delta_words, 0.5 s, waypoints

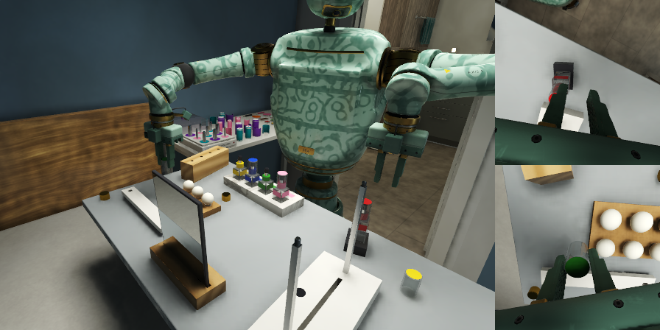R -241 361 823, -1 100 1, 86 1 -51, 30. L 329 296 605, 0 100 -1, 81 0 -58, 28. Base. Camera 1275, 1 41 91, 100 -2 0

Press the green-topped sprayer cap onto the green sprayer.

R right 122 up 37 near 12 ccw 18 tipright 1 close 10 L right 0 B500500500
